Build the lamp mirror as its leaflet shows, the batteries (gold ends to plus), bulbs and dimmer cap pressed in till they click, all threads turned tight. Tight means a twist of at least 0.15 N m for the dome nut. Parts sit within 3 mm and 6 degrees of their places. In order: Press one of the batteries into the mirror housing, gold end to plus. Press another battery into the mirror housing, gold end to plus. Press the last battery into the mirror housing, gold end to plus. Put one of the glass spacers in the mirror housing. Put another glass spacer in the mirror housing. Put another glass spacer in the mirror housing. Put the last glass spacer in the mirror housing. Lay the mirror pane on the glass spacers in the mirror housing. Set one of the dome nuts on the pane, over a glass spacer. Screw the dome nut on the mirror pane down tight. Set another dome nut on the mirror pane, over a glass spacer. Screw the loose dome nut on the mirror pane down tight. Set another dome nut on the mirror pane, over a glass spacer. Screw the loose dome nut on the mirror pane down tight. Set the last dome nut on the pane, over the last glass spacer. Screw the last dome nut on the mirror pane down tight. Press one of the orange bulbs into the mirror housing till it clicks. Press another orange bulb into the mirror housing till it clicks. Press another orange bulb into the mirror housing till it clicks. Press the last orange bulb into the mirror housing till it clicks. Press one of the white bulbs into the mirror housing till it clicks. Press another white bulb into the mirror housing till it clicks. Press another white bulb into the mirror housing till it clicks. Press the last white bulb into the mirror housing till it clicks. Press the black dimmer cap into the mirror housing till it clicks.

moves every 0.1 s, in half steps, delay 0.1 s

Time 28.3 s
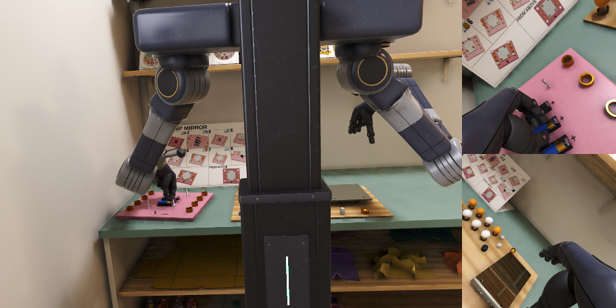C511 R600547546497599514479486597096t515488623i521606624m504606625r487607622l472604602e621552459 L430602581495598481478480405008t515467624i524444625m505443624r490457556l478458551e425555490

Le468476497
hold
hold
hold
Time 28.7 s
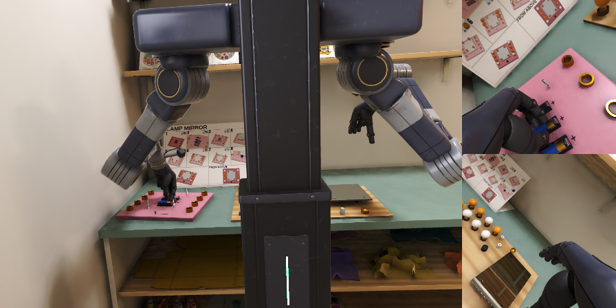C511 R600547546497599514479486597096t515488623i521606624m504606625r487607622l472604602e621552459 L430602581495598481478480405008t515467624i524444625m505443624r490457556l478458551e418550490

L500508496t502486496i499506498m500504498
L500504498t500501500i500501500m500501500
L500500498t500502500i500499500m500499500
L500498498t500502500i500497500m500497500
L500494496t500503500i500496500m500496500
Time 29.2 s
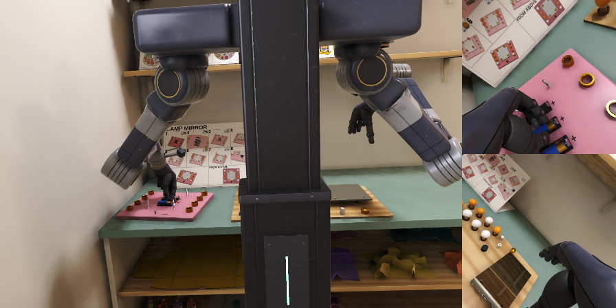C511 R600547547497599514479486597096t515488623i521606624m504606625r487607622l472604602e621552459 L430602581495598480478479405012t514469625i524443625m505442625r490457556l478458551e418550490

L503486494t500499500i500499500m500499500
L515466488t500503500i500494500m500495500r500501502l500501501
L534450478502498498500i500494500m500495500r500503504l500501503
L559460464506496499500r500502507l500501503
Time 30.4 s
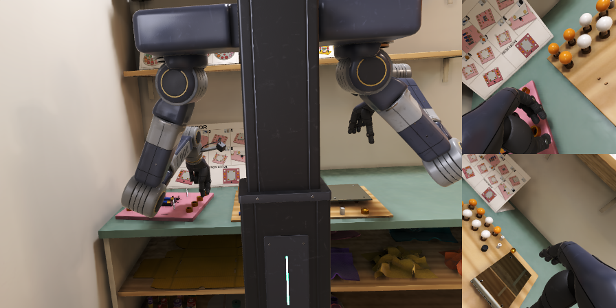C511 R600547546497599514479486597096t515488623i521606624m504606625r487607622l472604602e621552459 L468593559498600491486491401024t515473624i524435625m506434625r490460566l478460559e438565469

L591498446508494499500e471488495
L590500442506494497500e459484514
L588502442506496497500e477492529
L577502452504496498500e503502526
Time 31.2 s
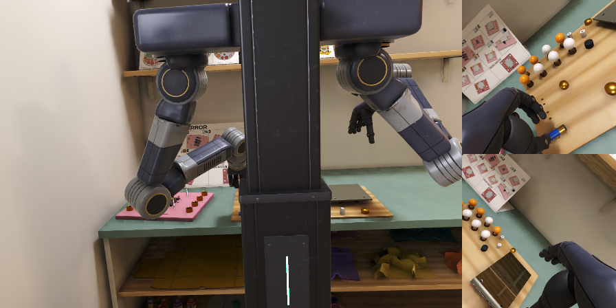C511 R600547546497599514479486597096t515488623i521606624m504606625r487607622l472604602e621551458 L502592540500600500492500400024t515473624i524435625m506434625r490460566l479461560e438565470

hold
hold
hold
L498500498
hold
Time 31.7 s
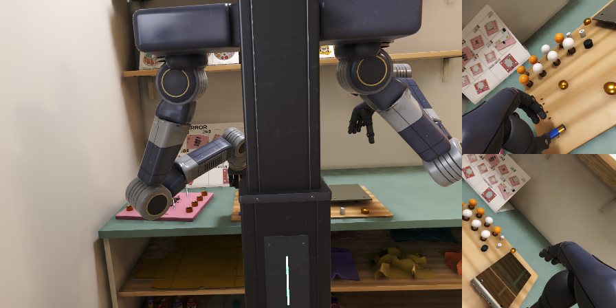C511 R600547546497599514479486597096t515488623i521606624m504606625r487607622l472604602e621551458 L502592540500600500492500400024t515473624i524435625m506434625r490460566l479461560e438566470

hold
L496520496
L494542497
L496550498
L498548498
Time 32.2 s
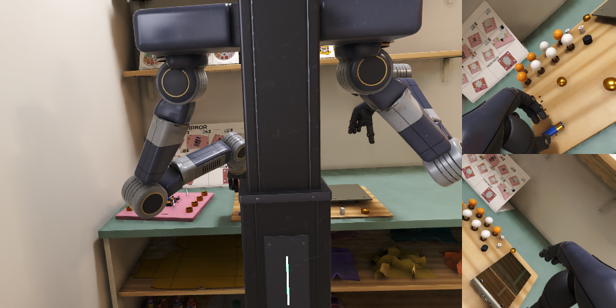C511 R600547546497599514479486597096t515488623i521606624m504606625r487607622l472604602e621551458 L501598540500600500492500400024t515473624i524435625m506434625r490460566l479461560e434564471

L500536498
L500522498
L500510498
hold
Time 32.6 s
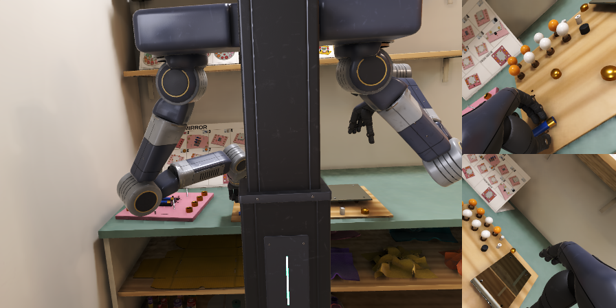C511 R600547546497599514479486597096t515488623i521606624m504606625r487607622l472604602e621551458 L501605540500600500492500400024t515473624i524435625m506434625r490460566l479461560e432563471

Lt500495500i499504500m500505500
hold
Lt500495500i500505500m500506500
Lt500494500i500505500m500506500
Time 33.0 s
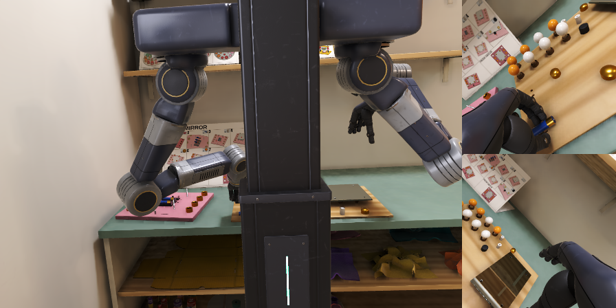C511 R600547546497599514479486597096t515488623i521606624m504606625r487607622l472604602e621551458 L501605540500600500492500400018t515471625i523437625m506438626r490460566l479461560e432563471

Lt500494500i500505500m500501500
Lt500493500i500501500
Lt500497499i500502499m500503499
Lt501488496i499506498m499508497r500500499l500500499
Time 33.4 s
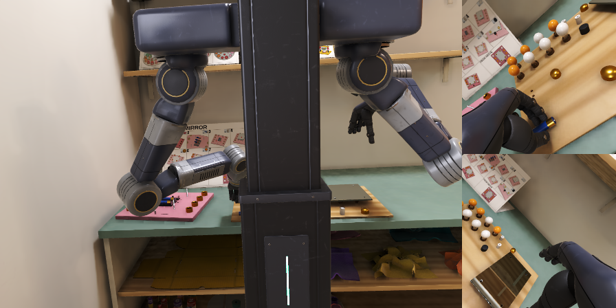C511 R600547546497599514479486597096t515488623i521606624m504606625r487607622l472604602e621551458 L501605540500600500492500400013t515467625i524439626m507439626r490460566l479461560e432563471

L498504498t502480492i498512496m499513495r500500497l500500497
Lt503474489i497515495m499515493l501500497
Lt503476490r500500497
L498500496r500500497l501499497
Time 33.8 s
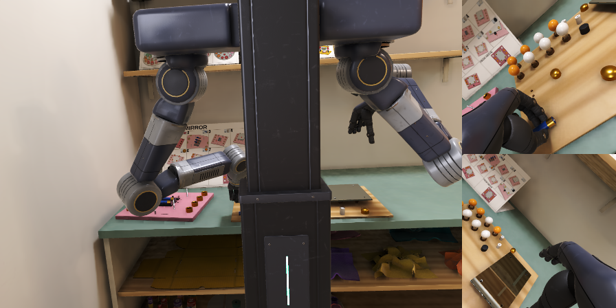C511 R600547546497599514479486597096t515488623i521606624m504606625r487607622l472604602e621551458 L501605540500600500492500400008t515464624i524441626m507441626r490460563l479461557e432563471

L498494496
L498484498r500500497
L496470500r500499497l500500498e508504495
L483456510500502500500e507504493
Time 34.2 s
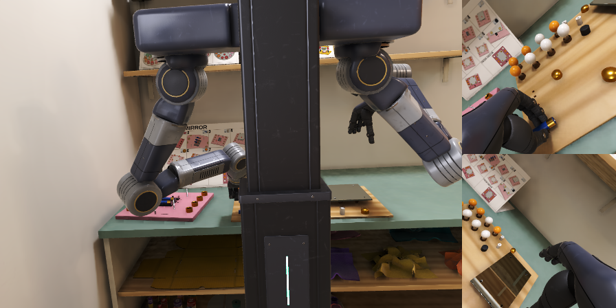C511 R600547547497599514479486597096t515488623i521606624m504606625r487607622l472604602e621552458 L501603540500600500492500400008t515464624i524442626m507442625r490460560l479460554e432563471

L464450522498502500500r500499497l500500498e503502494
L440464540494504501500e497500494
L419482557492506501500e492496499
L410492564492506501500r500499499l500499499
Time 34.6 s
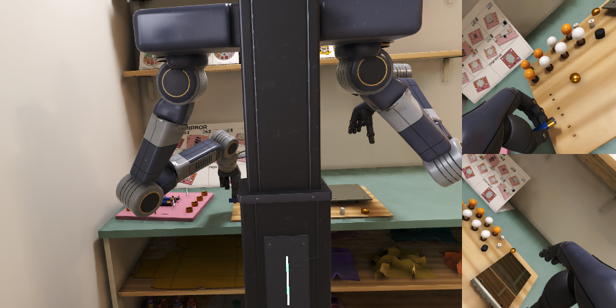C511 R600547546497599514479486597096t515488623i521606624m504606625r487607622l472604602e621551458 L491595547499600497489497401008t515464624i524442626m507442625r490459557l479460552e433563470

L408498562492506501500
L410500562492506501500
L410500562494506501500r500499499l500499499
L410498562494506503500
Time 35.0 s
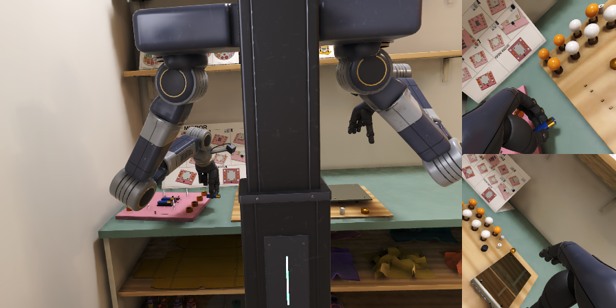C511 R600547546497599514479486597096t515488623i521606624m504606625r487607622l472604602e621551458 L471594561498599490485490402008t515464624i524442626m507442625r490458557l478459551e428560475

L410498564494504503500e453458549
L410498564492504501500
L410498562492506501500
L410500562494506501500
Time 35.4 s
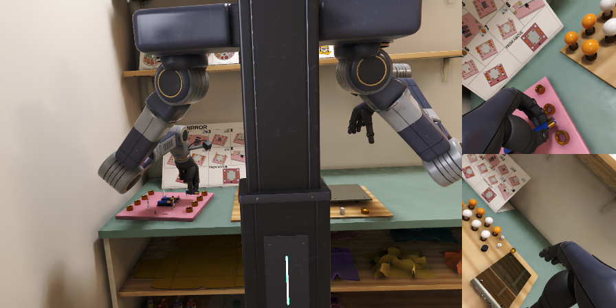C511 R600547546497599514479486597096t515488623i521606624m504606625r487607622l472604602e621552458 L451594575497599484481483403008t515464624i524442626m507442625r490457556l478458551e418552485

L414498559494504501500
L427498550496504500500
L444498538e489470533
L468498521
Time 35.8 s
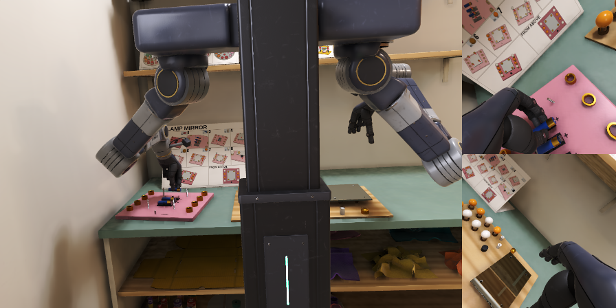C511 R600547547497599514479486597096t515488623i521606624m504606625r487607622l472604602e621552458 L434594587496598479477479405008t515464624i524442626m507442625r490457556l478458551e414543496

hold
hold
hold
hold
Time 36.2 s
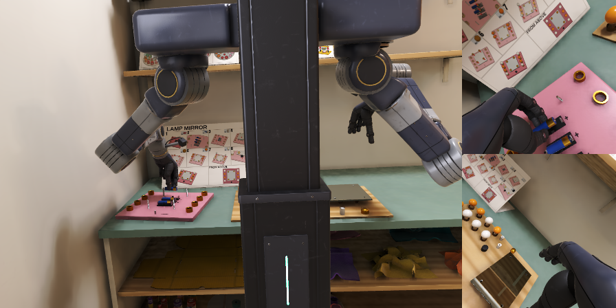C511 R600547546497599514479486597096t515488623i521606624m504606625r487607622l472604602e621552458 L431594589496598480477479405008t515464624i524442626m507442625r490457556l478458551e413541498

hold
L500518498
L502534498
L502532498
L500520498500500500500
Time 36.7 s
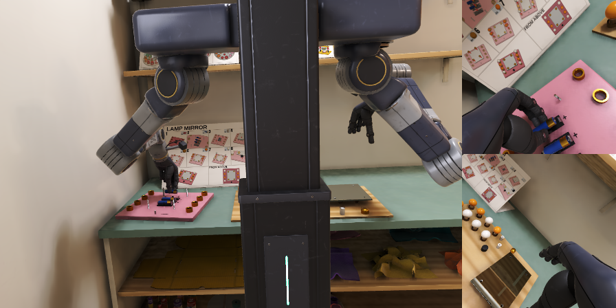C511 R600547546497599514479486597096t515488623i521606624m504606625r487607622l472604602e621552458 L431599589496598480477479405008t515464624i524442626m507442625r490457556l478458551e415543498

L500514498
L500514498
L500516498
R500500500 L500518498
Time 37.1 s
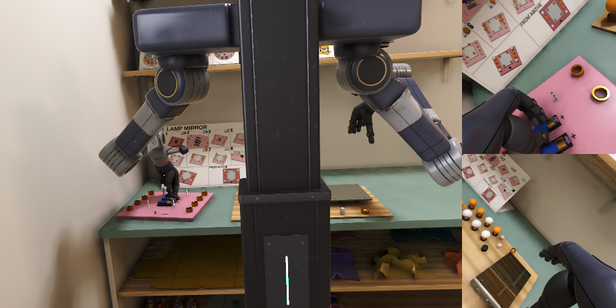C511 R600547546497599514479486597096t515488623i521606624m504606625r487607622l472604602e621551458 L431601589496598480477480405008t515465624i524442625m507442625r490457556l478458551e415543498

hold
L498514496
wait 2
L500508496t502487496i499505498m499506498
L500504498t500499500i500499500m500500501
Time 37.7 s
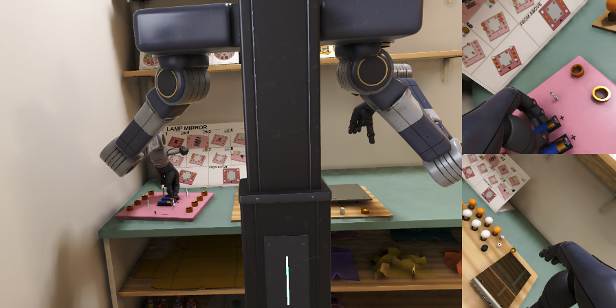C511 R600547546497599514479486597096t515488623i521606624m504606625r487607622l472604602e621552459 L431602589496598480477480405008t514466624i523444625m507443625r490457556l478458551e416543498

L500502498t500502500i500498500m500499500
L500498496t500502500i500497500m500497500
L500494496t500503500i500496500m500495500
L502486498t500499500i500501500m500499500
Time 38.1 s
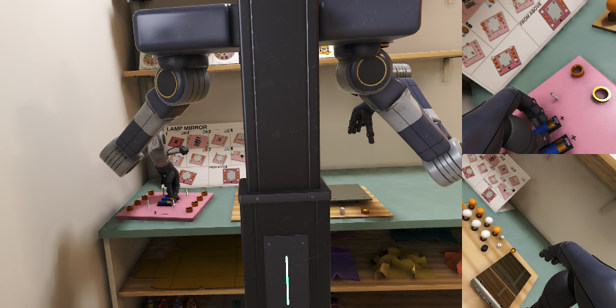C511 R600547547497599514479486597096t515488623i521606624m504606625r487607622l472604602e621552459 L431602589496598480477479405012t514469625i524441625m507442625r490457556l478458551e416543498

L506462497500502500500t501507500i500492501m500491500r500501502l500501502
L518440496502506498500i500492501r500501504l500501503e485480506
L550440497504510498500i500491500m500492500r500503505l501502506
L580454498504514498500r500501506l500501504
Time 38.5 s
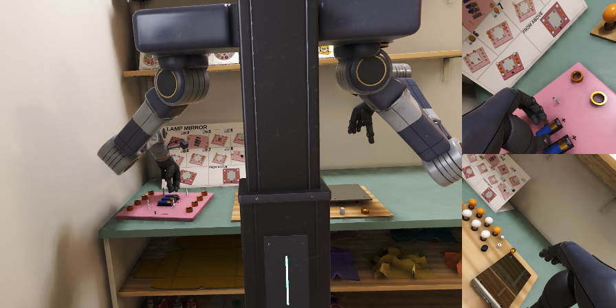C511 R600547547497599514479486597096t515488623i521606624m504606625r487607622l472604602e621552458 L433595589496598480475480405024t515473625i524435626m507434625r490458558l478459552e414541498

L598474498504516498500
L602490497504516498500r500499503l500500502e519504524
L604498497504516498500r500500502e521502528
L602498497504516498500r500500502
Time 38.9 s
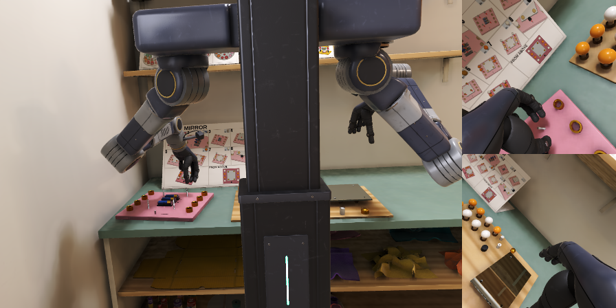C511 R600547547497599514479486597096t515488623i521606624m504606625r487607622l472604602e621552458 L453588589496599484464483408031t515476625i524431625m507431625r490459564l478460556e416542502

L602498495504516498500l501500502
L604498497504516496500r500500501
L604500497504516496500e534500537
L602500497506516497500l500501501e534496537
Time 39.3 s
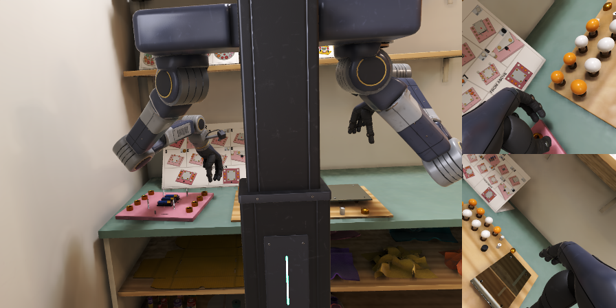C511 R600547547497599514479486597096t515488623i521606624m504606625r487607622l472604602e621552458 L476588589496599487453486413031t515476625i524431625m507431625r490460565l479460559e423543509

L602498497506516497500e540496538
L602498495504516498500e544496538
L600498498504516496500e548496539
L600498498506516495500e552494537
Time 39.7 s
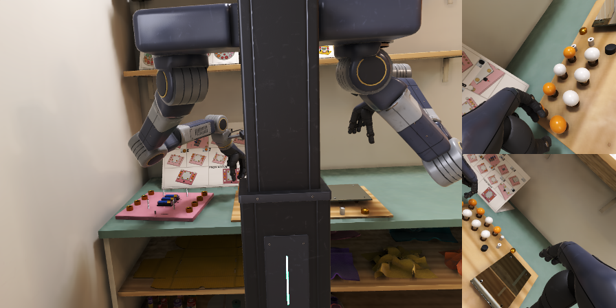C511 R600547547497599514479486597096t515488623i521606624m504606625r487607622l472604602e621552458 L499588589496599490442490419031t515476625i524431625m507431625r490460566l479461560e431542518

L602498497506516497500e556490536
L602498497506516497500e560488536
L602500497506516495500e562488534
L600498498506516495500
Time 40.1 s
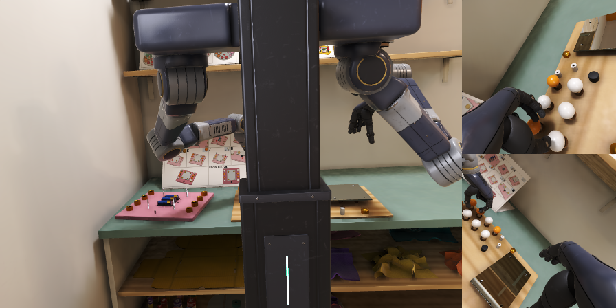C511 R600547547497599514479486597096t515488623i521606624m504606625r487607622l472604602e621551458 L522588589497600494432494427031t515476625i524431625m507431625r490460566l479461560e444540526

L600498496504516498500
L602498495504514498500
L600500498506514495500
L596502498506516495500e578478514
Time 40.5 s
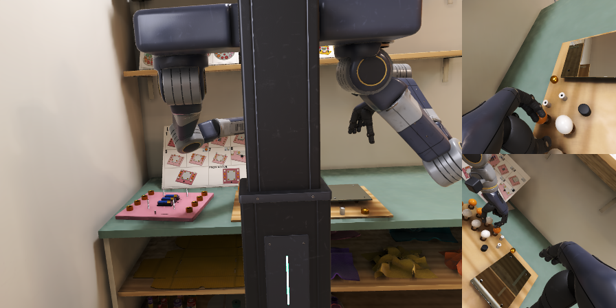C511 R600547547497599514479486597096t515488623i521606624m504606625r487607622l472604602e621552458 L545588589498600497424497435031t515476625i524431625m507431625r490460566l479461560e460536532

L578510496504510498500
L552516497504504498500
L524512498
hold
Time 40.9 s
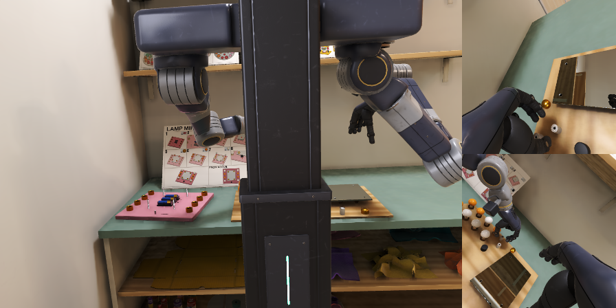C511 R601547547497599514479486597096t515488623i521606624m504606625r487607622l472604602e621552458 L564591589500600500419500442031t515476625i524431625m507431625r490460566l479461560e476533534

L496500500500500500500
hold
L500498498
L500500496
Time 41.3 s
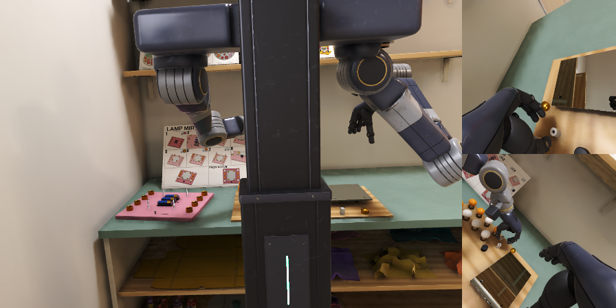C511 R600547547497599514479486597096t515488623i521606624m504606625r487607622l472604602e621552458 L564591589500600500419500442031t515476625i524431625m507431625r490460566l479461560e476533534

L498516498
L496534498
L496544498
L498542498t500495500i500504500m500505500
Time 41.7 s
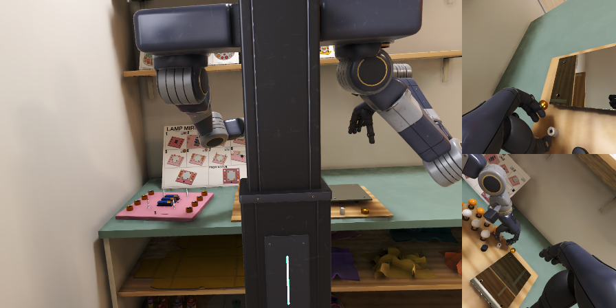C511 R600547546497599514479486597096t515488623i521606624m504606625r487607622l472604602e621552458 L564595589500600500419500442031t515476625i524431625m507431625r490460566l479461560e477534533

L498532498t500494500
L498522496i500505500m500505500
L498510498t500495500i500505500m500505500
Lt500496500i500505500m500505500
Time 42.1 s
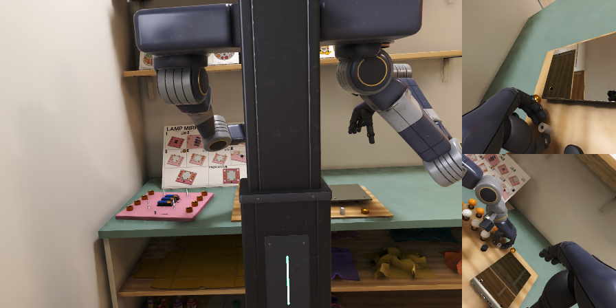C511 R600547547497599514479486597096t515488623i521606624m504606625r487607622l472604602e621552458 L564603589500600500419500442022t515471625i524435625m507435625r490460566l479461560e479536531

Lt500495500i500505500m500505500
Lt500495500i500505500m500506500
Lt500495500i500505500m500506500
Lt500499500i500505500m500503500
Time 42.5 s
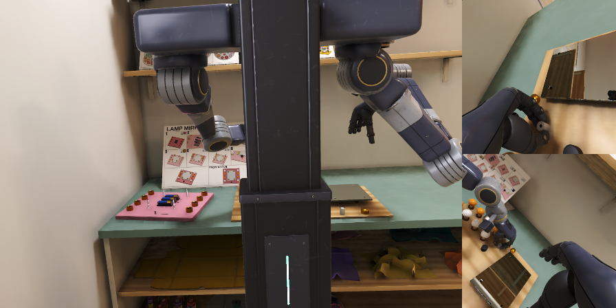C511 R600547547497599514479486597096t515488623i521606624m504606625r487607622l472604602e621552458 L564603589500600500419500442010t515466625i524441626m507442626r490460566l479461560e480537531

L498496496t500496499i500501500m500502499
L498492496t501490496i499503498m499504497r500500499l500499498
L498482498t502484495i499505498m499506497r500500497l501500497
L496468498t501484494i498507497m499507496
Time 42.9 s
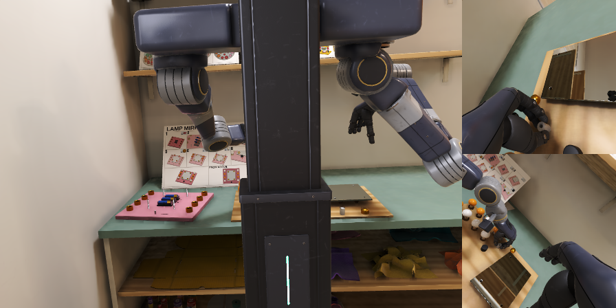C511 R600547547497599514479486597096t515488623i521606624m504606625r487607622l472604602e621552458 L564603589500600500419500442008t515466625i524442626m507443626r490460566l479461559e479537531

L492448499r500500497l501499497e479484512
L482436500t501487496i498508497m500507497r500500497l501500497e467480515
L452438501t501489497i499507498m500506498e445490512
L422452500t501488496i499508497r499500497l500500498e424502504
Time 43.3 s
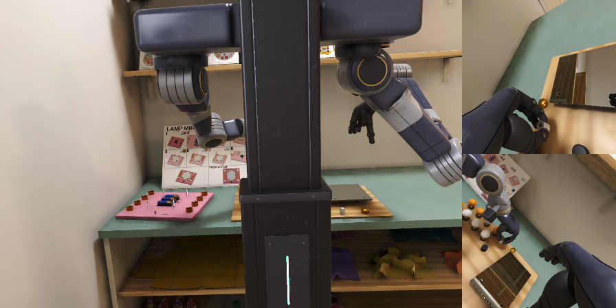C511 R600547547497599514479486597096t515488623i521606624m504606625r487607622l472604602e621552458 L562593589500600500419500442006t515464624i524442625m506443625r491460562l479460556e474534533

L404472502t501486495m500507497r499500497l500500498e417512493
L398488503e418518482
L396498503r500499498l500499498e423518476
L398500503e427516471
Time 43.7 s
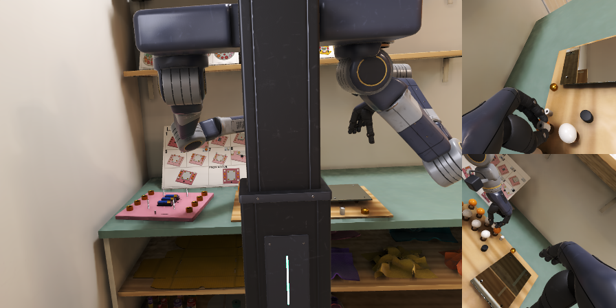C511 R600547547497599514479486597096t515488623i521606624m504606625r487607622l472604602e621552458 L540586590500600501419500441006t515464624i524442625m506443625r490460558l479461553e452537530

L398500503e432514469
L396500503500498500500r500499499l500499499e436512466
L396498503e440510466
L396500503e446508465
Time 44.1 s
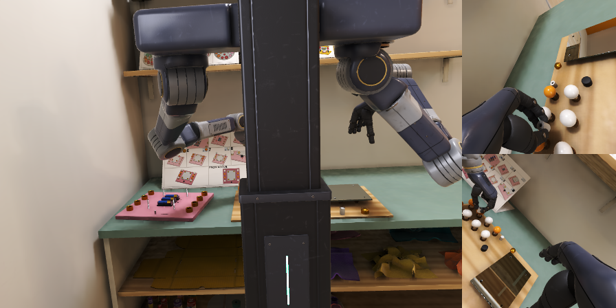C511 R600547547497599514479486597096t515488623i521606624m504606625r487607622l472604602e621552458 L520586591500600501419501441006t515464624i524442625m506443625r490459557l479459552e441540525

L398500503r500499499e452506465
L398500503e456504466
L398498503e460502468
L398498503e463500470
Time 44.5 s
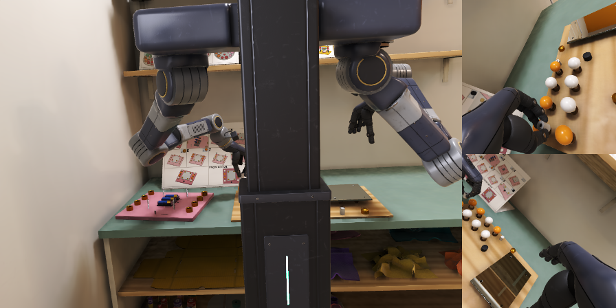C511 R600547547497599514479486597096t515488623i521606624m504606625r487607622l472604602e621552458 L498586592500600501419501441006t515464624i524442625m506443625r490458556l478459551e429541516

L398498503e467496473
L398498503e469494475
L398498505
L398500505
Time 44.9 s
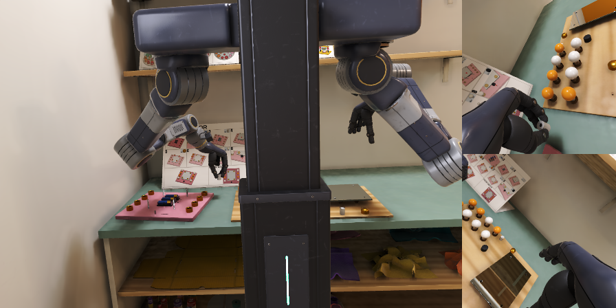C511 R600547547497599514479486597096t515488623i521606624m504606625r487607622l472604602e621552458 L475586593500600501419501441006t515464624i524442625m506443625r490458556l478459551e421541509

L398502503498498500500
L402504502
L422512502e485488495
L446516502
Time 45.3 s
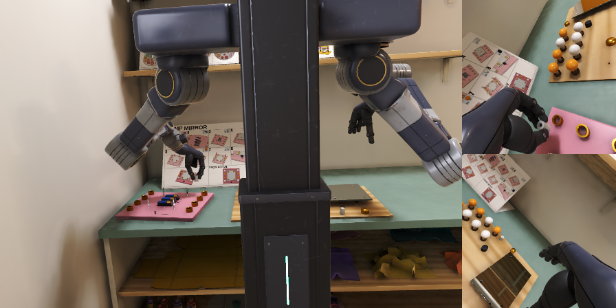C511 R600547547497599514479486597096t515488623i521606624m504606625r487607622l472604602e621552458 L453586594501600500420500440006t515464624i524442625m506443625r490458556l478459551e417540505

L472512499
hold
hold
hold
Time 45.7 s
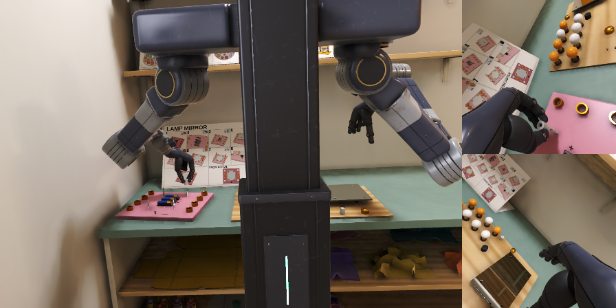C511 R600547547497599514479486597096t515488623i521606624m504606625r487607622l472604602e621552458 L445589594500600500420500440006t515464624i524442625m506443625r490458556l478459551e416539505

hold
hold
L502498500
hold
hold
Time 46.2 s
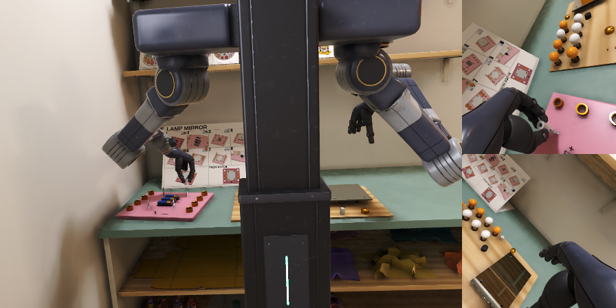C511 R600547547497599514479486597096t515488623i521606624m504606625r487607622l472604602e621552458 L446589594500600500420500440006t515464624i524442625m506443625r490458556l478459551e416539505

hold
L498510496504500498500
L496522496506500497500
L498524496
L500520498
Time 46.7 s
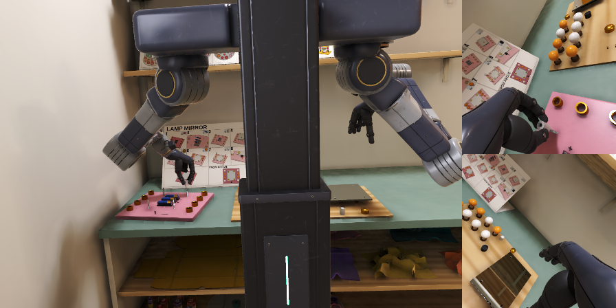C511 R600547546497599514479486597096t515488623i521606624m504606625r487607622l472604602e621552458 L445592594501600502420502440006t515464624i524442625m506443625r490458556l478459551e417541503

L500526498
L500530498
L500530498
L500524498
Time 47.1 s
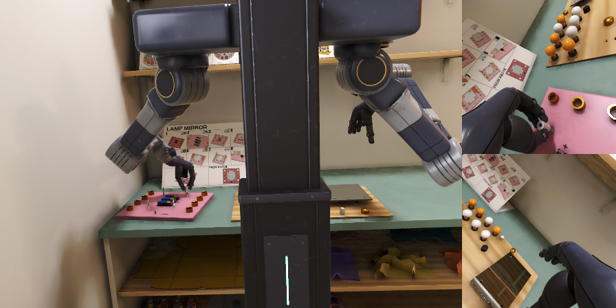C511 R600547547497599514479486597096t515488623i521606624m504606625r487607622l472604602e621552458 L445597594501600502420502440006t515464624i524442625m506443625r490458556l478459551e418543503

L500516498
L502508498
hold
hold
